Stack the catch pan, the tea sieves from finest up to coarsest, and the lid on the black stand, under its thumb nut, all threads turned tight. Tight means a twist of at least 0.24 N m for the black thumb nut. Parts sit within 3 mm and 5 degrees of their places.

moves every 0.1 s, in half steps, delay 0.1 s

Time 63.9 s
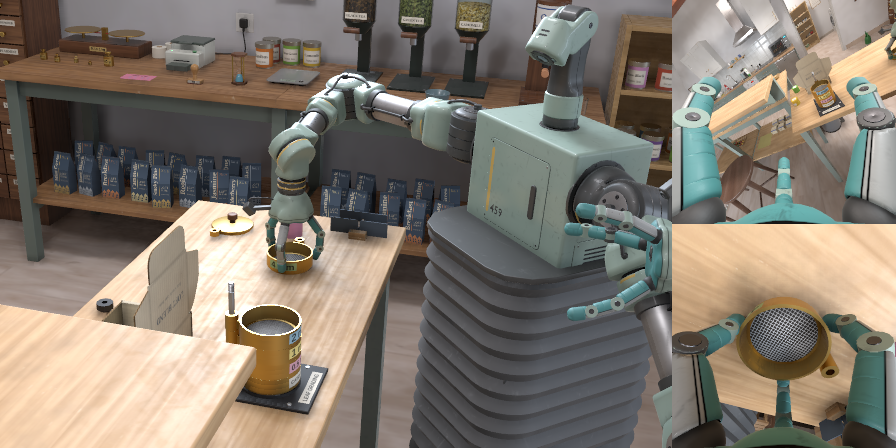C524 R482694646500600500528500596093t500445647i548527647m454526647e512622708 L582614491402507519520505598142t500582647i571459647m429459647e632678472

R501450483500492500500
R501430465502484499500e475468474
R498414433502472499500
R496408406502462499500
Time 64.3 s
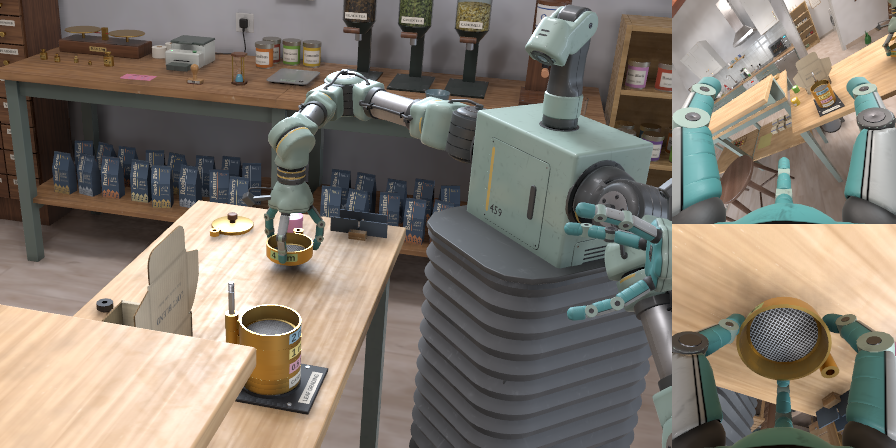C524 R482684641500600500520500598093t500445647i548527647m454526647e508617705 L582614491402507519520505598142t500582647i571459647m429459647e632678472

R494408379499450498500
R496412364499444498500
R495416356499440498500t500515499m522490497
R497416355499440498500
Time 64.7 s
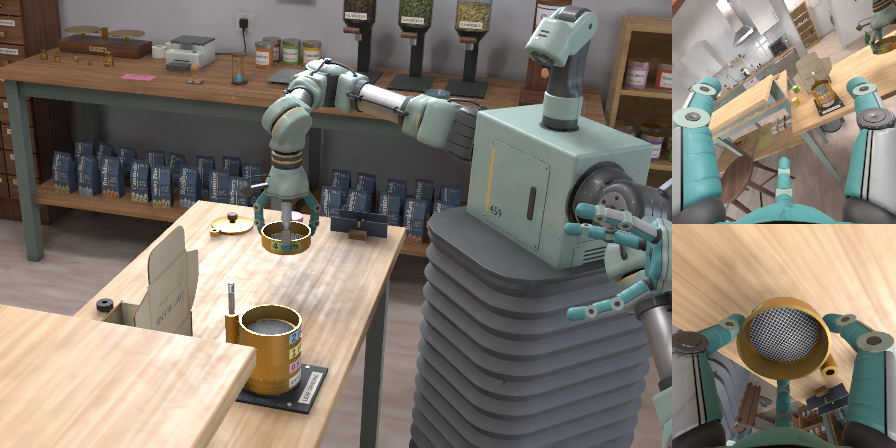C524 R480668618501600500487500599093t500445647i548527647m454526647e495608686 L582614491402507519520504598142t500582647i571459647m429459647e632678472

R495416356499440498500
R497416358496440498500
R495418359496440498500
R495418359496440498500
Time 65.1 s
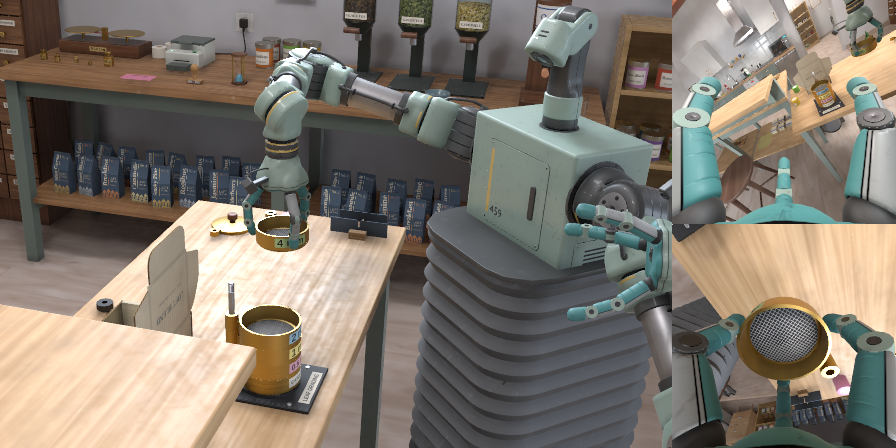C524 R479652589503600500448502586093t500445647i548527647m454526647e488597662 L582614491402507519520504598142t500582647i571459647m429459647e632678472

R495426356497438500500
R494436352497438500500
R495456349496436498500
R493474348496434498500
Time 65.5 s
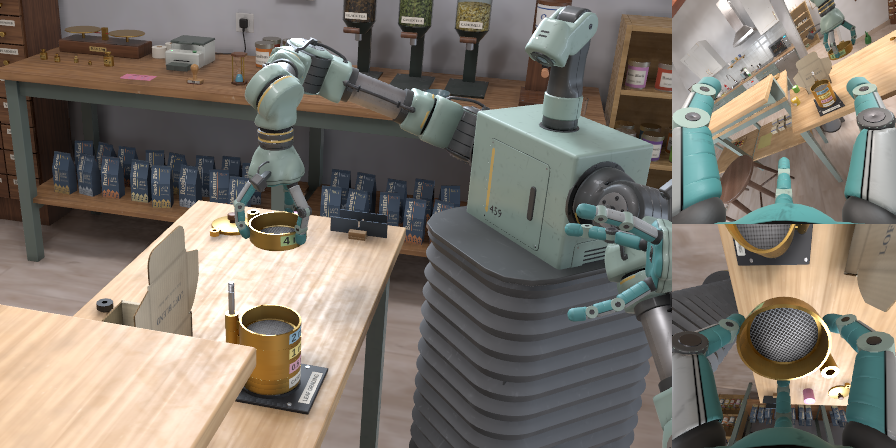C524 R479643566504600500423503564093t500445647i548527647m454526647e488588635 L582614491402507519520504598142t500582647i571459647m429459647e632678472

R493492353494436500500
R495506365494442500500
R495516393496454501500
R497522426496466501500m523491497
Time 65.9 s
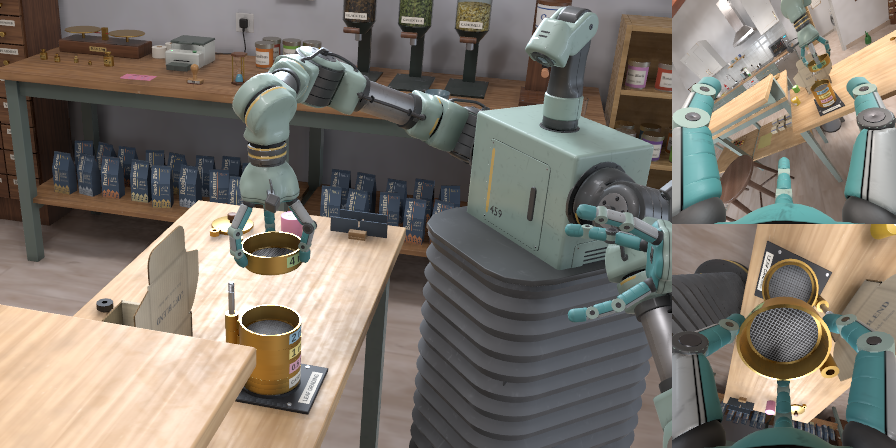C524 R478643540506600500405505532093t500445647i548527647m454526647e494589609 L582614491402507519520504598142t500582647i571459647m429459647e632678472

R497520463497480503500
R498518486
hold
hold
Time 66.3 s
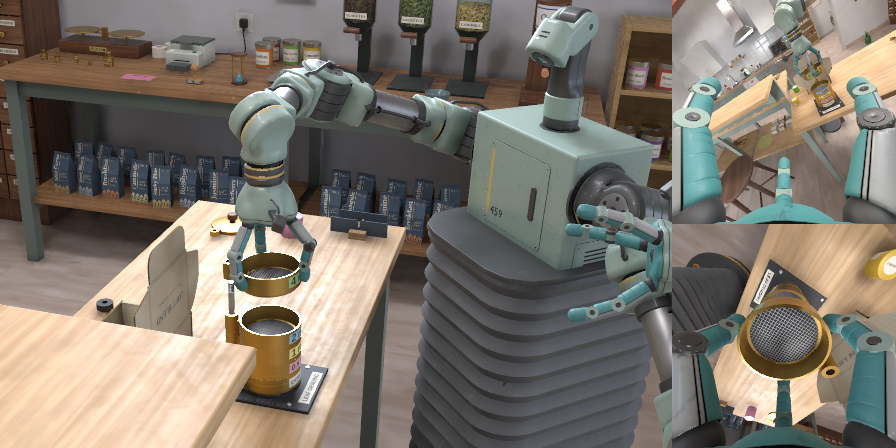C524 R477647535505600499403505524093t500445647i548527647m454526647e495592603 L582614491402507519520504598142t500582647i571459647m429459647e632678472

hold
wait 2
R502496506
R502496509
hold
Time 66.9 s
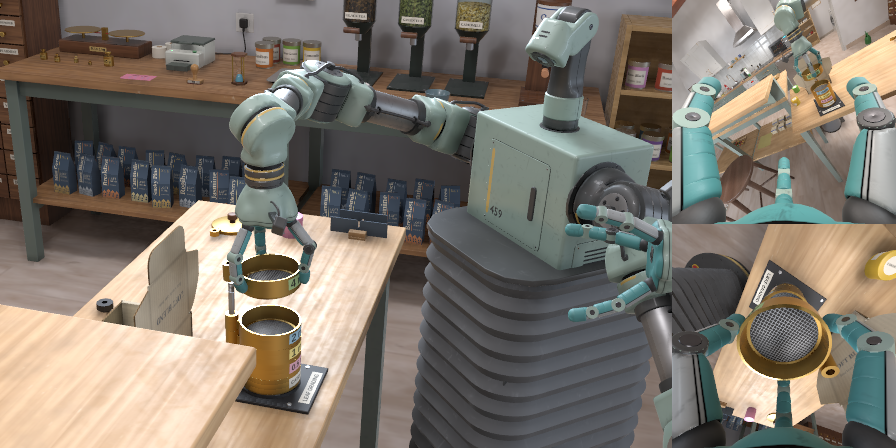C524 R477647535505600499403505524093t500445647i548527647m454526647e495592604 L582614491402507519520504598142t500582647i571459647m429459647e632678472

hold
hold
R503498503
R504502505
R505506506
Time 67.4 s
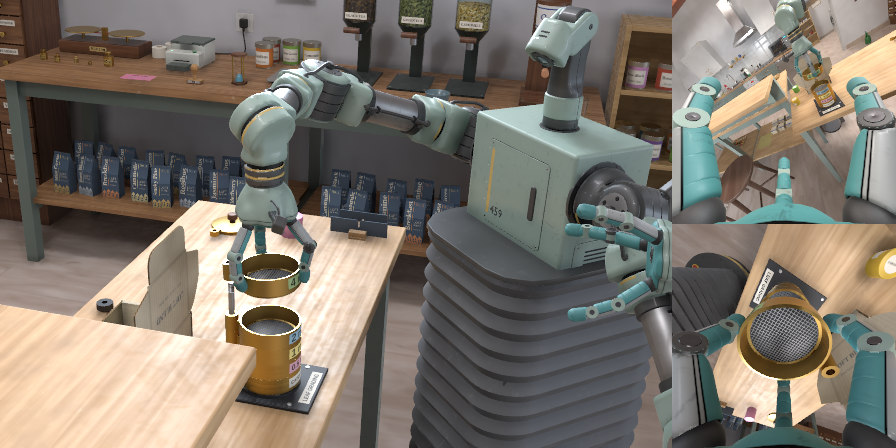C524 R477647535505600499403505524093t500445647i548528647m454526647e495592604 L582614491402507519520504598142t500582647i571459647m429459647e632678472

R504508507499498498500
R502510506
R501510504
R501510504
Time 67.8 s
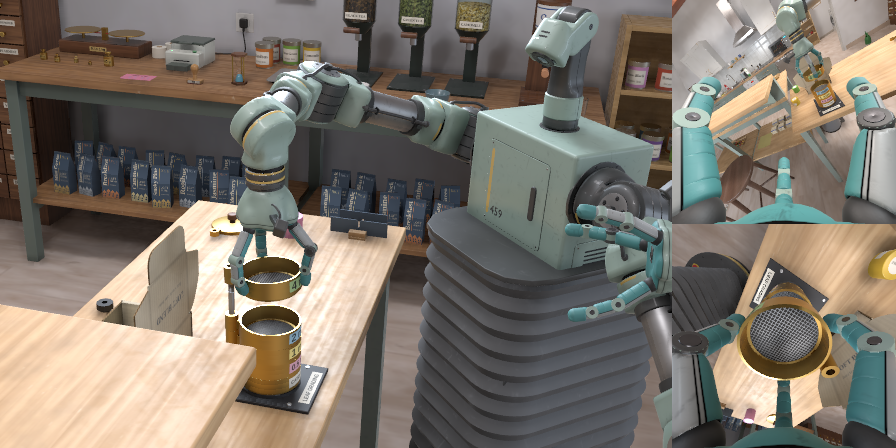C524 R478649536505600499403506523093t500445647i548528647m454526647e494593605 L582614491402507519520504598142t500582647i571459647m429459647e632678472

R501510504
R501510504
R501510504
R501510504
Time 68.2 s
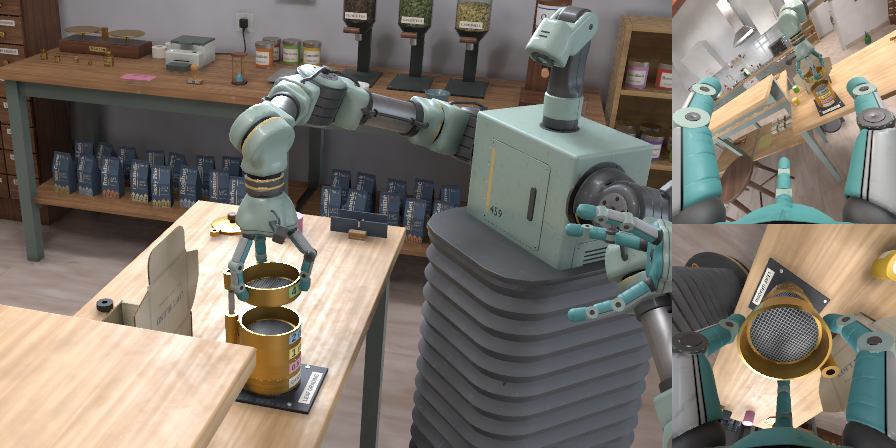C524 R478652536505600499403506523093t500445647i548528647m454526647e493595605 L582614491402507519520504598142t500582647i571459647m429459647e632678472

R503510503
R504510502
R504506502
R503502503
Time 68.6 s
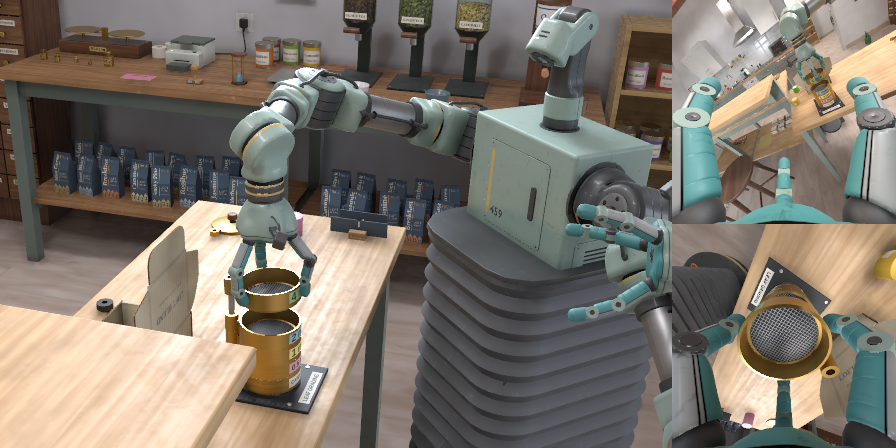C524 R478654536505600499403506523093t500445647i548528646m454526647e493596605 L582614491402507519520504598142t500582647i571459647m429459647e632678472

hold
hold
hold
R503502503501500502500
R503508503
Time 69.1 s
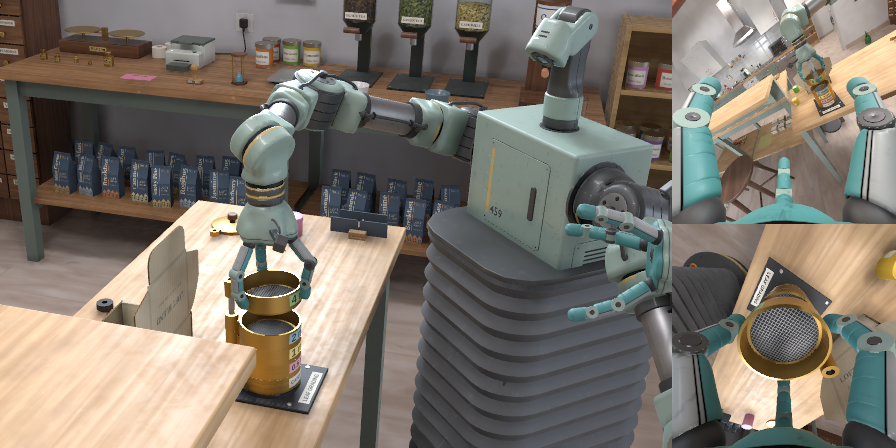C524 R478655536505600499403506523093t500445647i548528646m454526647e493596605 L582614491402507519520504598142t500582647i571459647m429459647e632678472

R504522502502500506500i478487498m523492497
R503534503501500507500
R504540505501500507500
R503538503
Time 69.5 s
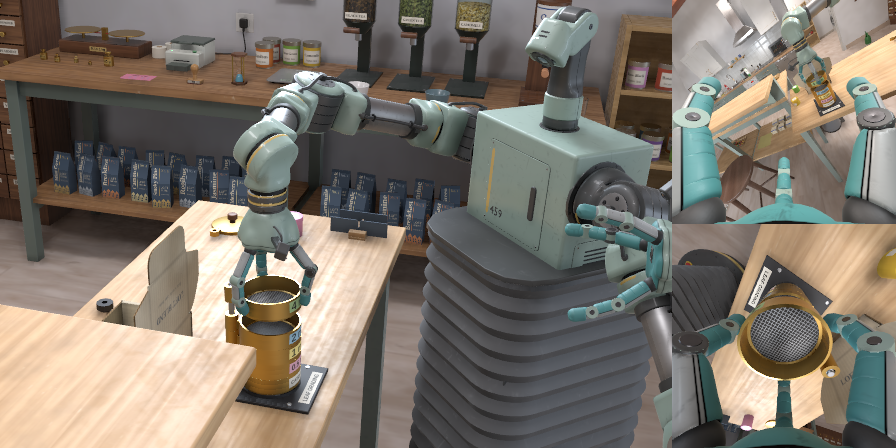C524 R478659536502600500403502523093t500445647i549528647m455527647e492599605 L582614491402507519520504598142t500582647i571459647m429459647e632678472

R503524503500500503500
R501514502
hold
hold
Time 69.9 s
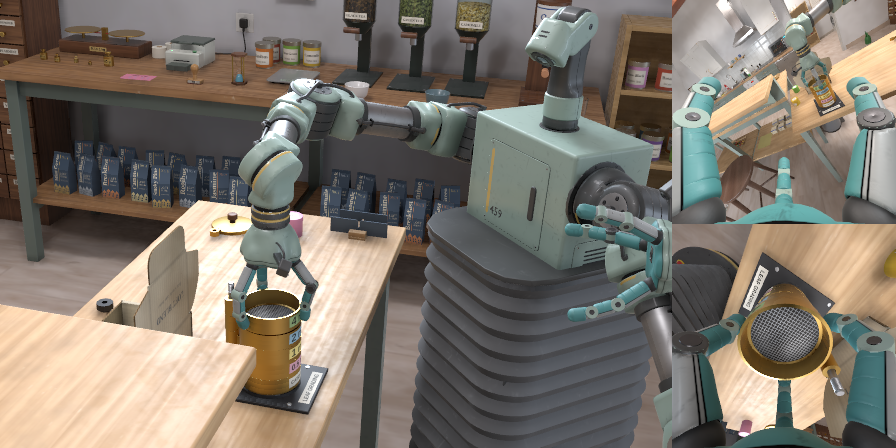C524 R478664536500600500403500524093t500445647i549528647m455527647e492601605 L582614491402507519520504598142t500582647i571459647m429459647e632678472

Ri476487497m521490496
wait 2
R503498503t500507500i488493500m511495499
R504498505500498500500t500501500i500500501m500500501
Rt500499500i501501500m499501500
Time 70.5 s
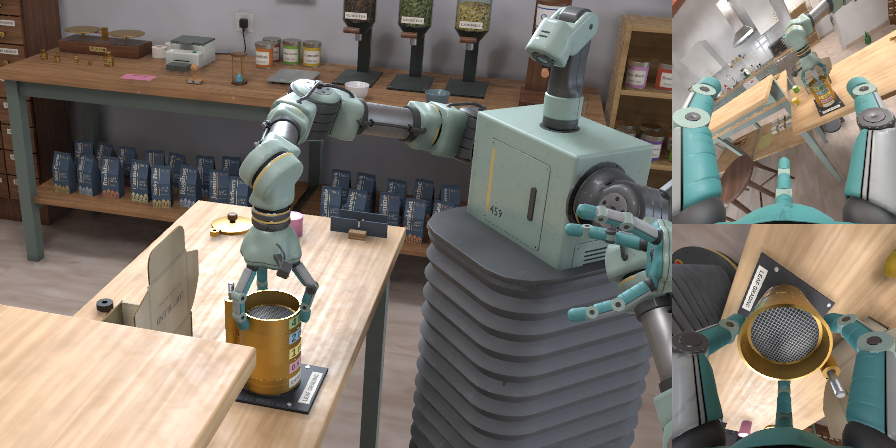C524 R478664536500600500403500523095t500444647i549528647m454527647e492601605 L582614491402507519520504598142t500582647i571459647m429459647e632678472

R501494504t500497500i502501500m498502500
R501478504t500496500i503501500m498502500
R501454504t500493500i507503500m492505500
R503418503t500491500i507504500m490505500
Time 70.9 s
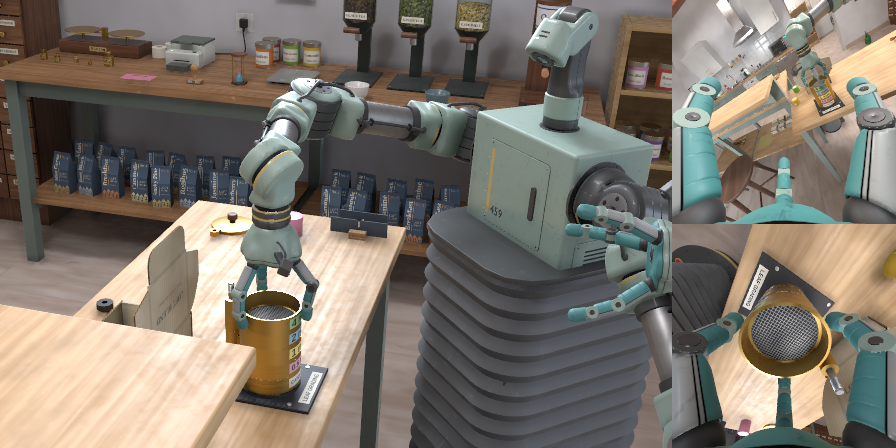C524 R478661536500600500403500523104t500440647i553530647m450530647e492599606 L582614491402507519520504598142t500582647i571459647m429459647e632678472

R501394502
R501396502500502500500t500497500
R503420503
R501456504
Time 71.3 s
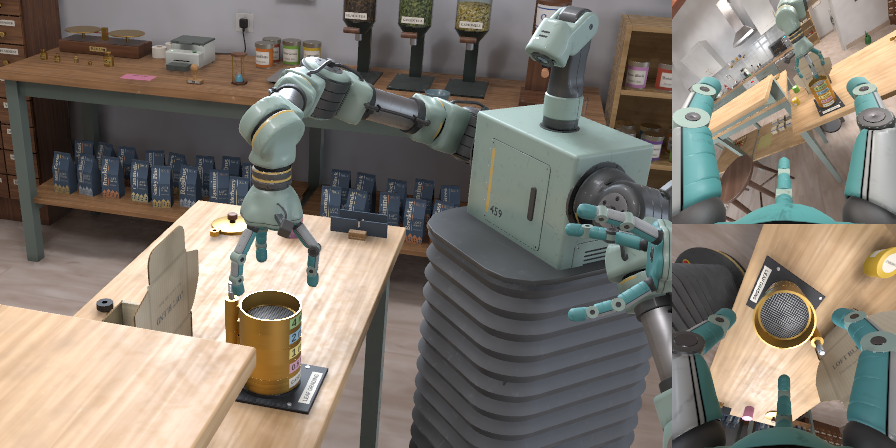C524 R478645536500600500403500523117t500434647i558533647m443533647e496589604 L583614491402507519520504598142t500582647i571459647m429459647e632678472

hold
R500494503
hold
hold
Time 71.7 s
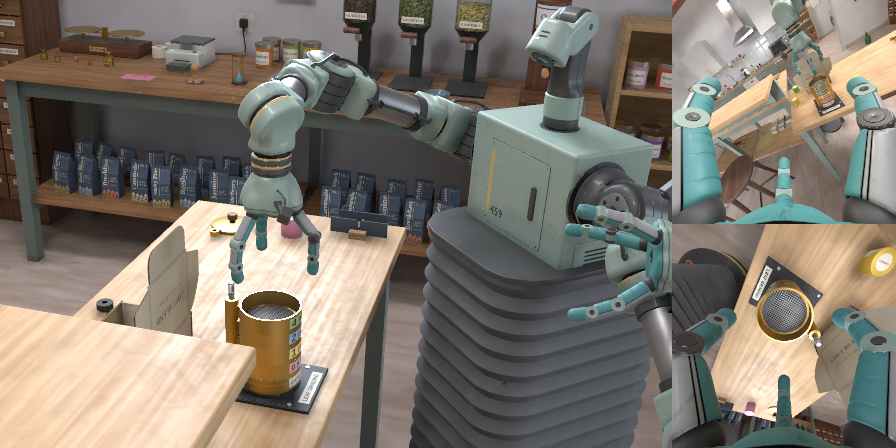C524 R478643536500600500403500523117t500434647i558533647m443533647e497587604 L582614491402507519520504598142t500582647i571459647m429459647e632678472

R500500518500502503500t500504500i498499500m503498500
R496504538500506506500t500512500i491495500m510494500
R489510573496510511500m510494500
R482514602496516517500i491495500m510494500e460506610
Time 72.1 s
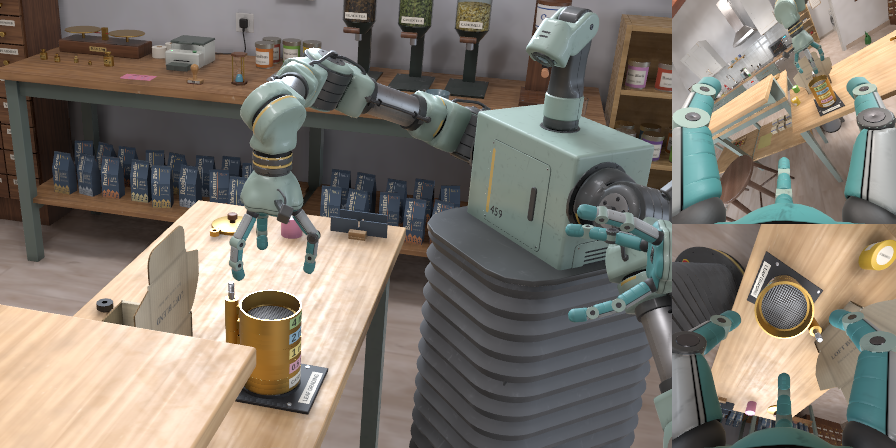C524 R477644541497600500404497526100t500443647i551530647m450529647e494587610 L582614491402507519520504598142t500582647i571459647m429459647e632678472

R477518633494520521500t500504500i491495500m510494500
R476522653494522524500t500503500i491495500m510494500
R473524662492524525500t500505500i490494500m510494500
R475526664492524525500t500507500i490494500m510494500
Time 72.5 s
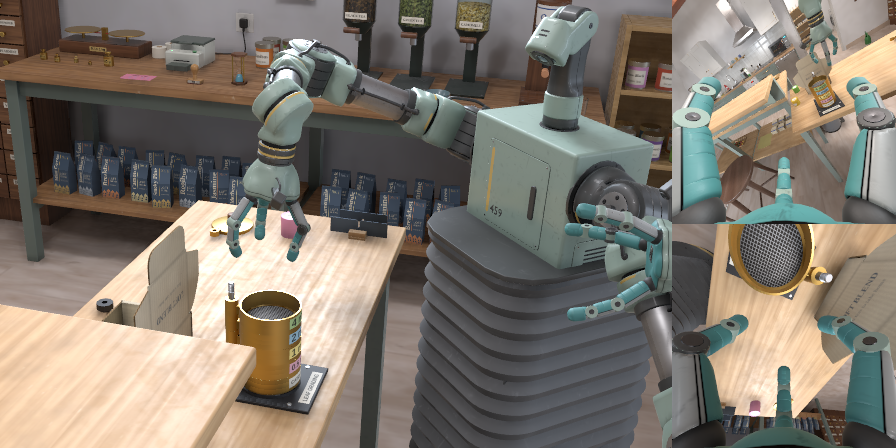C524 R472648566483598497409485539080t500448647i541524647m462522647e488588638 L582614491402507519520505598142t500582647i571459647m429459647e632678472

R473526662491524526500t500509500i489494500m511494500
R475526664491524526500t500511500i489494500m509495500
R473524662490524525500t500512500i495497500m505497500
R475526664488524523500t500512500i495497500m503498500
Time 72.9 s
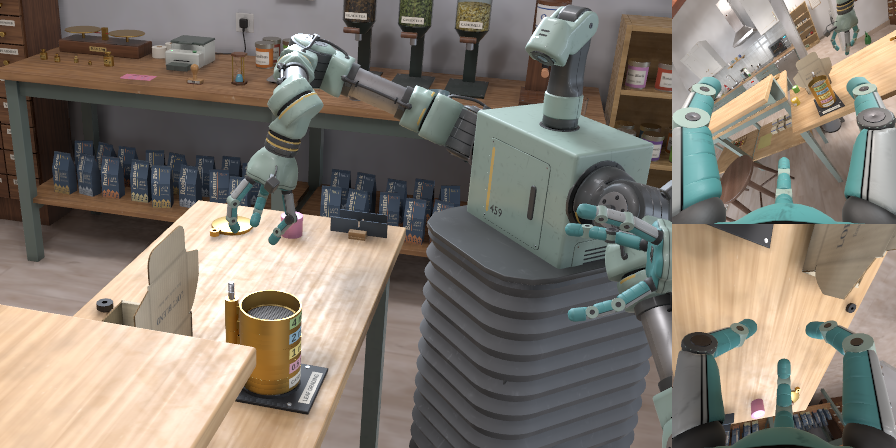C524 R466652594467594494419474553054t500461647i529517647m472516647e491593668 L582614491402507519520504598142t500582647i571459647m429459647e632678472

R473526662489524520500t500504499i493496498m507496498
R471528662487524516500t500504500i498499500m501500500
R471532662488524505500
R469534661490524495500t500503500
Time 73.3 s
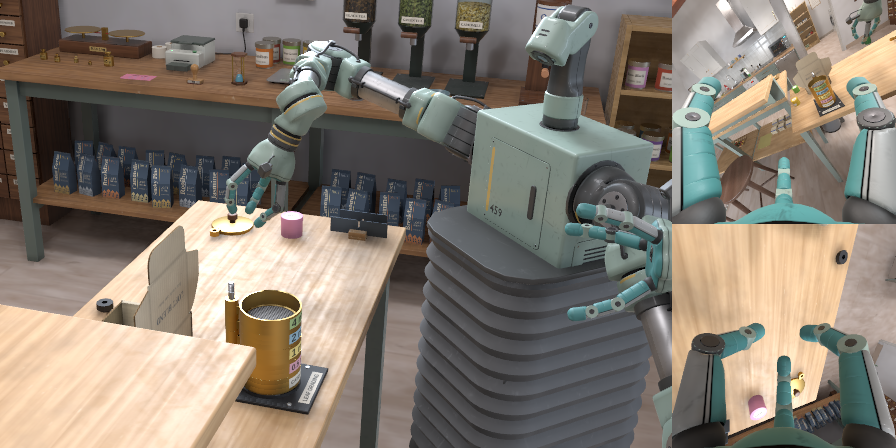C524 R460657622457590492430472566045t500468647i526515647m475515646e502603695 L582614491402507519520504598142t500582647i571459647m429459647e632678472

R471538659493526485500
R468538656493528477500m499500500
R468538656495528473500
R468538656495528473500
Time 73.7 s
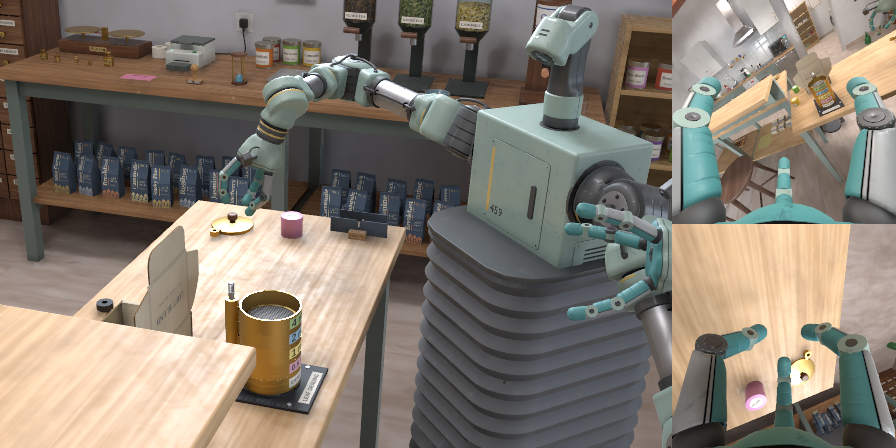C524 R454665651467594494440483578045t500469647i527516647m474515647e515613711 L582614491402507519520505598142t500582647i571459647m429459647e632678472

R470540655498526473500
R470544649498526473500
R473550634501522473500
R477558620502516472500
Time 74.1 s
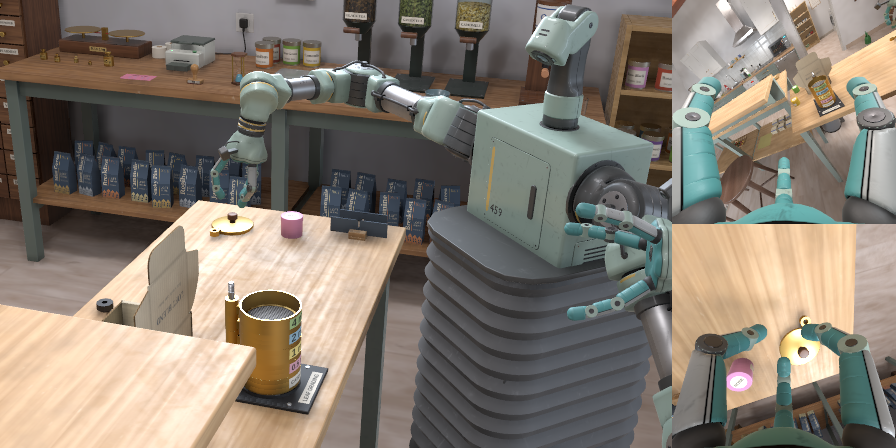C524 R449673677483598497451494587045t500469647i527516647m473515647e520617715 L582614491402507519520505598142t500582647i571459647m429459647e632678472

R481560595505510475500
R486558573505504478500
R491544548504502483500
R495530531504500489500
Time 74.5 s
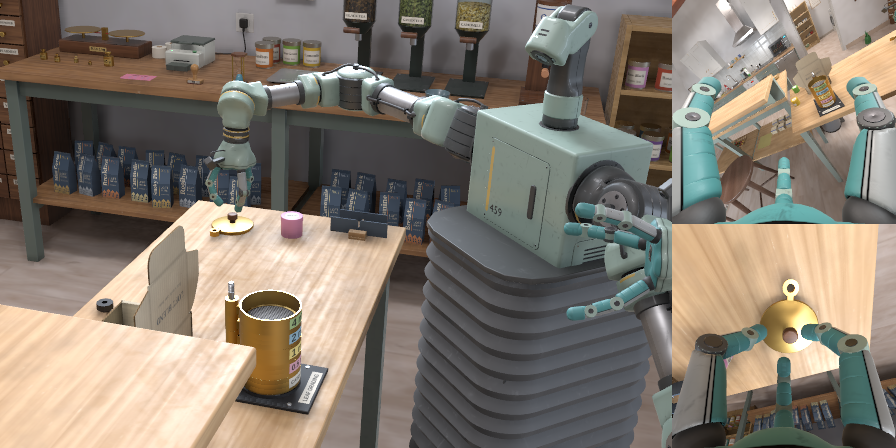C524 R446685692499600499454500589045t500469647i527516647m473515647e515618711 L582614491402507519520505598142t500582647i571459647m429459647e632678472

R499514514
hold
hold
R502496499
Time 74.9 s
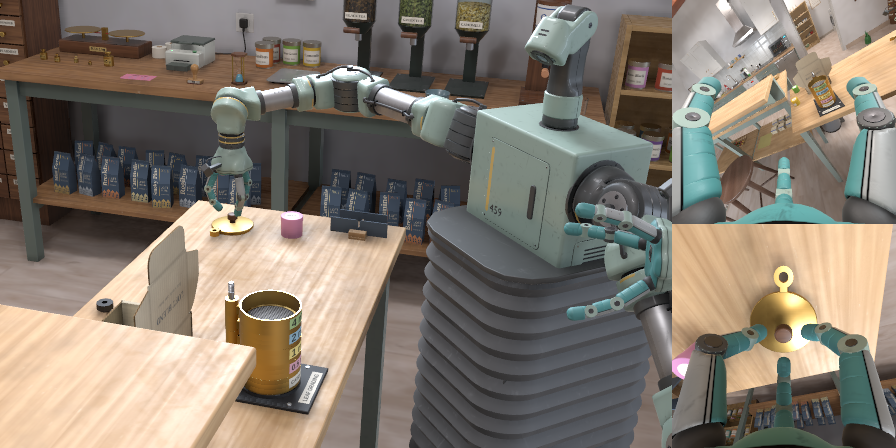C524 R446686694500600500454500589045t500469647i527516647m473515647e514618710 L582614491402507519520505598142t500582647i571459647m429459647e632678472

hold
R502498499t500505500i495497500m504498500
R503506497
R503516497t500505500i495497500m505497500e491496492
R503524497t500505500i495497500m505497500
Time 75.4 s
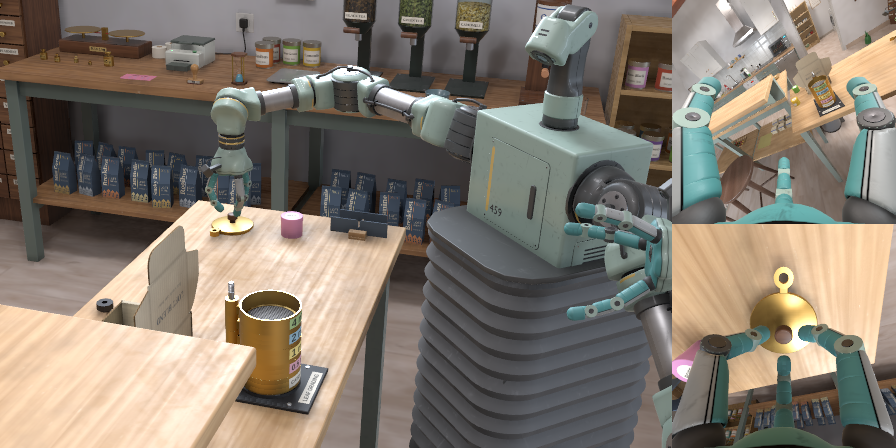C524 R446688693500600500454500589036t500474647i522513647m477513647e514618710 L582614491402507519520505598142t500582647i571459647m429459647e632678472

R500526497t500505500i495497500m505497500
R502518499t500505500i495497500m505497500
Rt500505500i494497500m505497500
R503500500t500505500i494497500m505497500
